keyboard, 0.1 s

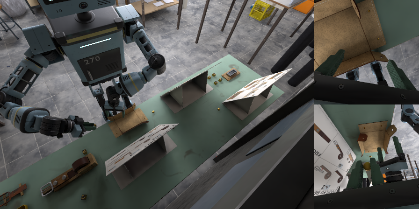R -329 781 364, 55 76 34, -61 9 79, 17. L -253 919 515, -9 99 -13, -100 -9 1, 93. Base. Camera 1795, 3 83 55, 100 -3 0

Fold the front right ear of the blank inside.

R> x17 L> a5 w7 k2 e3 l1
